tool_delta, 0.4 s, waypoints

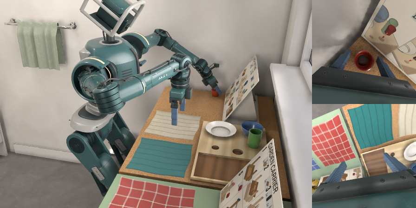R 88 589 1091, 0 100 0, 31 0 95, 110. L 378 819 1839, 53 83 15, 28 0 -96, 78. Base. Camera 1616, 0 45 90, 100 0 0

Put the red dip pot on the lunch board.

R500500499 L498500503500500500501 B500500500
